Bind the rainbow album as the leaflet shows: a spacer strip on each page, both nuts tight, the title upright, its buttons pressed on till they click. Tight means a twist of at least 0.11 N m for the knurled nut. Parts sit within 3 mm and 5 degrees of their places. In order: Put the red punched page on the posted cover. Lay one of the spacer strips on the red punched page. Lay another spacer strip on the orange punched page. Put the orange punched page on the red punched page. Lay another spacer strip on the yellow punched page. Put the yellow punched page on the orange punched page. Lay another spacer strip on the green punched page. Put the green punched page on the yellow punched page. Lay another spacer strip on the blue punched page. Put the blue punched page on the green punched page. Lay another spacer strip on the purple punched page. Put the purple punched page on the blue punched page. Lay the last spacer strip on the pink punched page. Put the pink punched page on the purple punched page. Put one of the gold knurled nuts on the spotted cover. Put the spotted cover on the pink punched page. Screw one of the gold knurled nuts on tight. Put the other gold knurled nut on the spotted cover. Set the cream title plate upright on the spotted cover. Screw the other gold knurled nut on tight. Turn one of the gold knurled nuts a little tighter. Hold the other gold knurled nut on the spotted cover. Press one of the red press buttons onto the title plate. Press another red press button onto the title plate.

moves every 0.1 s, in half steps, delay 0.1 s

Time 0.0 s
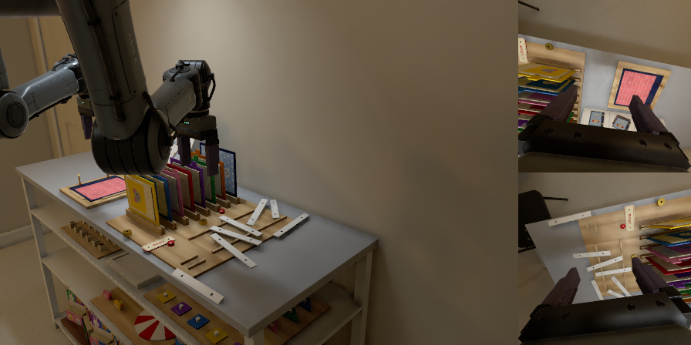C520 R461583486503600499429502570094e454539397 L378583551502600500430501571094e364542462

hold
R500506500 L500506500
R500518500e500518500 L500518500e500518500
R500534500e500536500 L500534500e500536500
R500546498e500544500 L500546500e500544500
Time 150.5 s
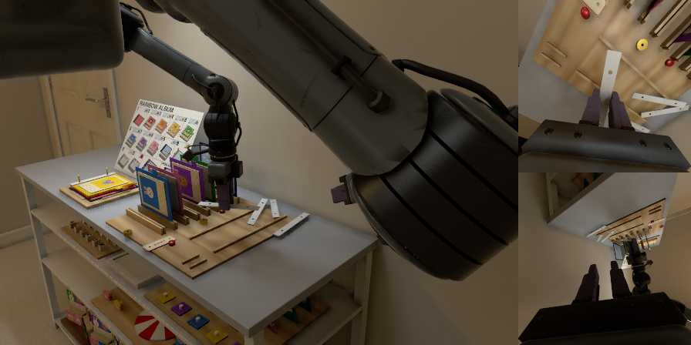C520 R537579434472549583405500468024e529524312 L476612498503600500522499598019e415501513

L485462489500468498500
L485462491500466498500e475484514
L485464491500466496500e477484512
L485466493500468496500
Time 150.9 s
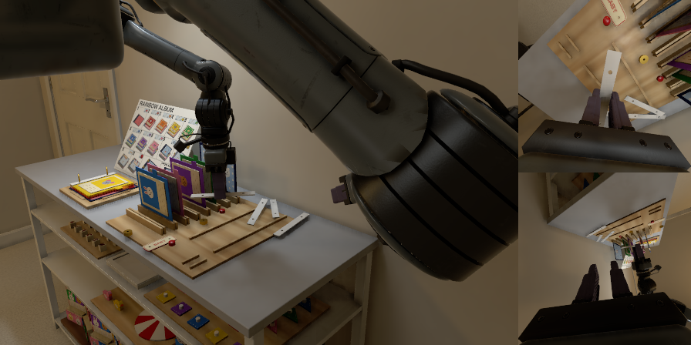C520 R537579434472549583405501468024e530524312 L473603496506600501496499600019e409498516

L485468493500468498500
L485470491500468498500
L485474491500466498500
L485478489500466498500
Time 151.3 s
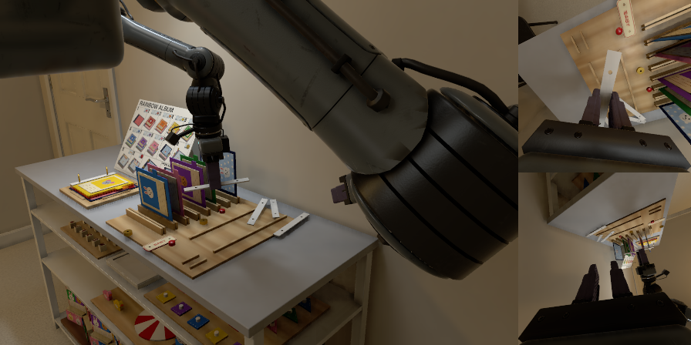C520 R537579434472549583405500468024e529524312 L469596494508600503470500595019e404496518

L485482491500468498500
L487482491500468498500
L487484493500468498500
L487486493500470496500
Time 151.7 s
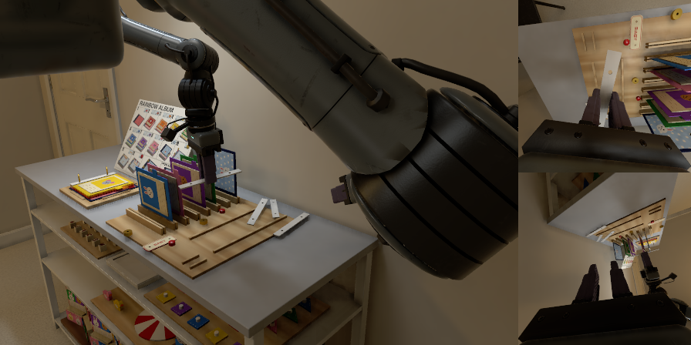C520 R537579434472549583405500468024e529524312 L466592492508600505447500585019e401496518

L487486493500472498500
L489488493500476498500e498494502
L494492495502482498500
L494494499500488500500
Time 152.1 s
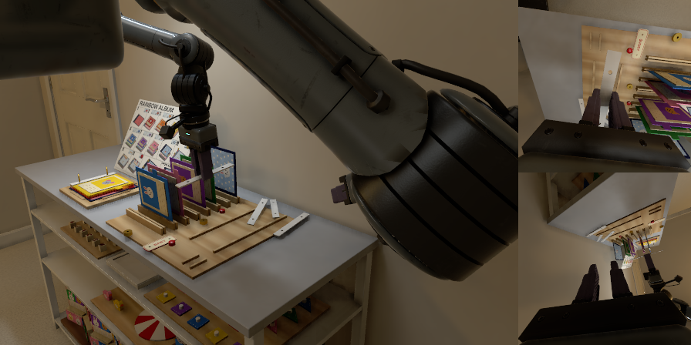C520 R537579434472549583405500468024e530524312 L464590490509599507432501574019e399496519

L496496498500492500500
hold
hold
hold
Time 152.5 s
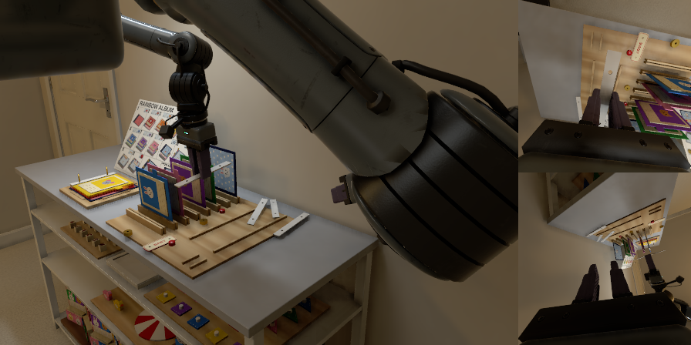C520 R537579434472549583405501468024e530524312 L463589490509599507430501571019e399496519

B500502504
B500507515
B500513529
B500520544
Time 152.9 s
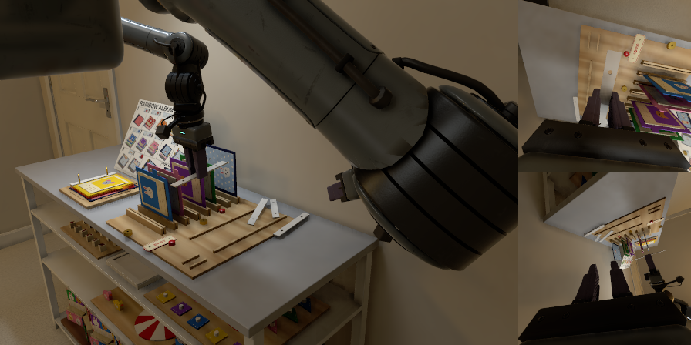C520 R533579441468549581407501463024e531524319 L457589494509599508427501568019e391496520

B499525555
B499528563
B498529567
B498530568
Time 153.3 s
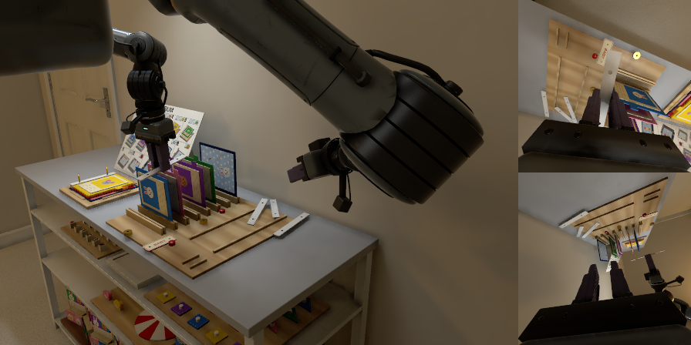C520 R515579466455549575414501449024e533524340 L431589505507599509417501555019e367496520

B499528564
B499525556
B499520545
B500514532
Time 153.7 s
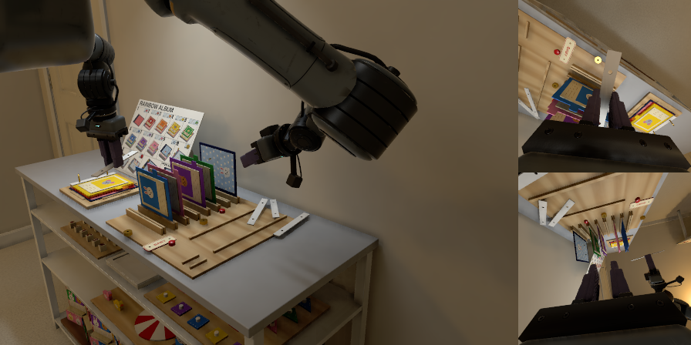C520 R487579491441549564426500432024e529524376 L396589513505599511407501537019e326496513

B500507517
B502505505
B509512499
B519524499
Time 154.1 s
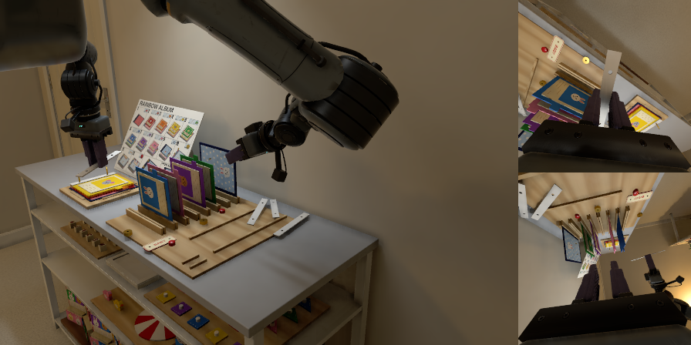C520 R482579496439549562428500430024e527524383 L391589514505599510406501534019e320496514

B526535500
B529541501
B529540501
B525534500
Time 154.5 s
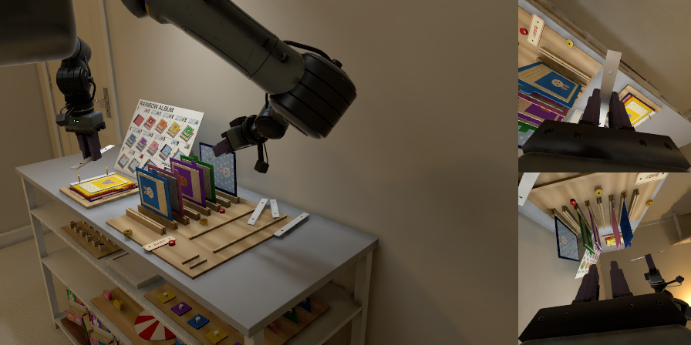C520 R469579514439549563429500430024e515524400 L378589532505599511406501534019e308496531

B517523500
B507510500
hold
hold
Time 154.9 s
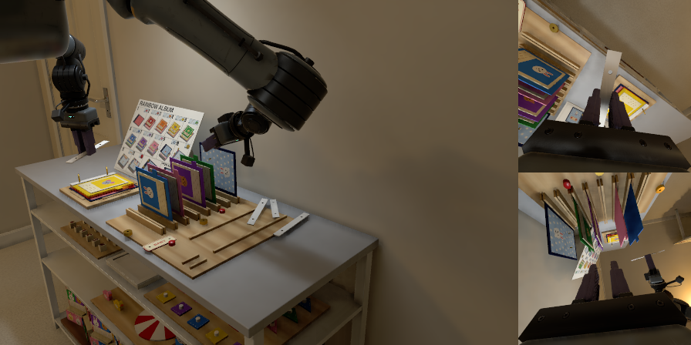C520 R465579520439549563429500430024e510524406 L374589539505599511406501534019e304496537

hold
hold
hold
hold
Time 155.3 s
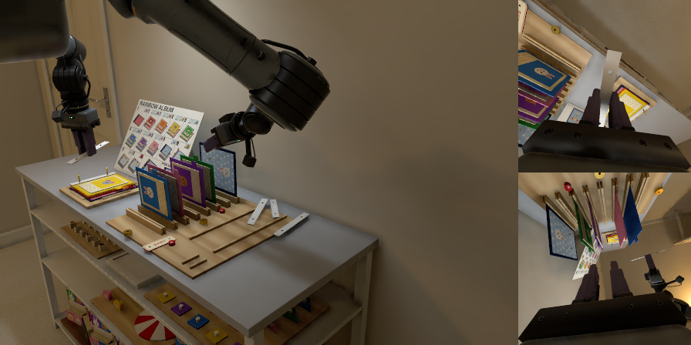C520 R465579520439549563429501430024e511524406 L374589538505599511406501534019e304496537

R507514515500498500500
R513532531
R518542543500498500500
R520550544500496500500
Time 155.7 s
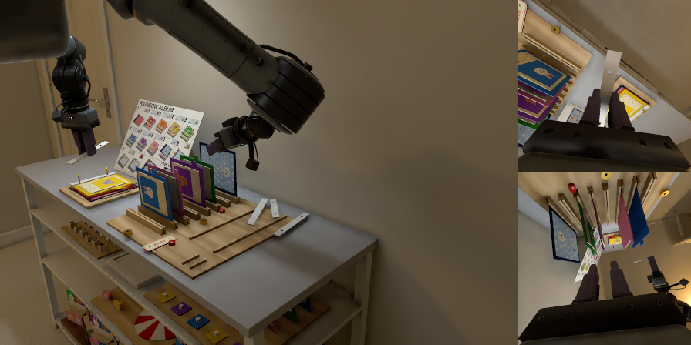C520 R467584524438549562429500429024e510526410 L374589538505599511406501534019e304496537

R518552547500496500500
R512552543500496500500
R503548534
R496540526
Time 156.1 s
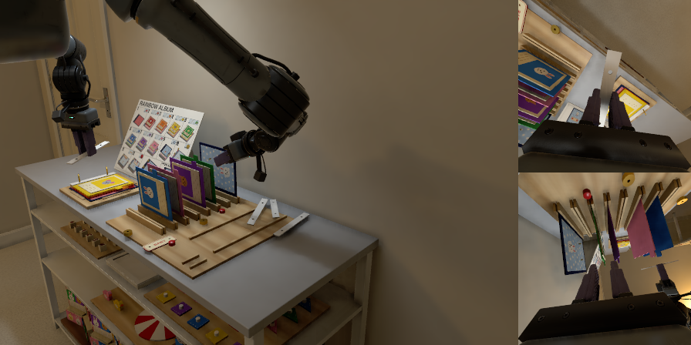C520 R470596535436548560432500427024e505532427 L374589538505599511406501534019e304496537

R494534519500500498500
R491526513
R493518507
R496510502
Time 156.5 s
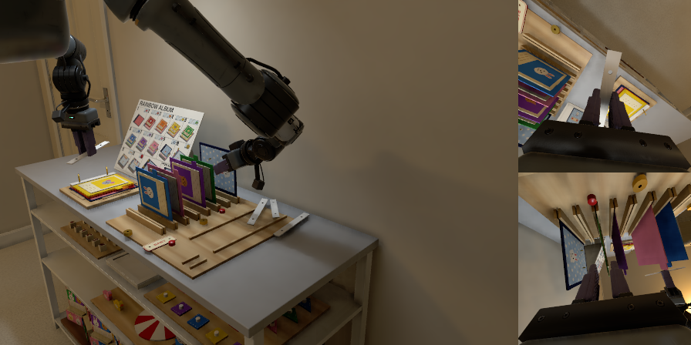C520 R468602538436548560432501427024e502533432 L374589538505599511406501534019e304496537

R498504502
hold
hold
hold
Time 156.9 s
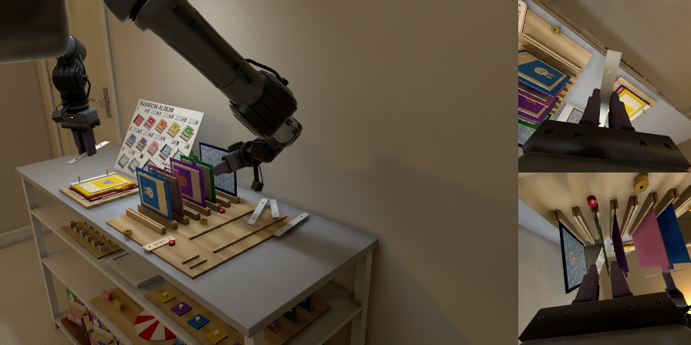C520 R468603538436549560432501427024e501534433 L374589538505599511406501534019e304496537

R493506507
R483514513
R474520520
R474522524
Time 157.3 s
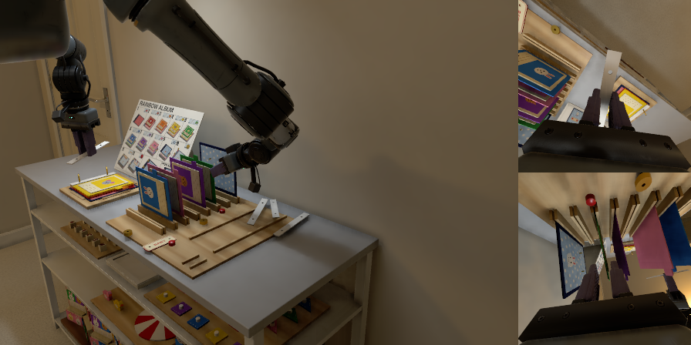C520 R465605540436549560432501427024e500535434 L374589538505599511406501534019e304496537

R474520524
R478516522
R483512515
R491508509
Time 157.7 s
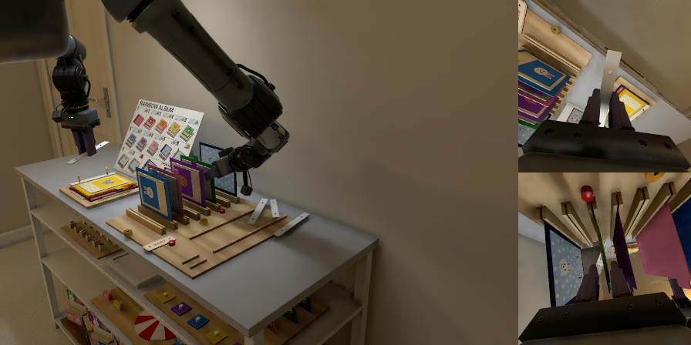C520 R459609546436548560432501427024e495537441 L374589538505599511406501534019e304496537

R496504504
hold
hold
R500498500500500500476
hold
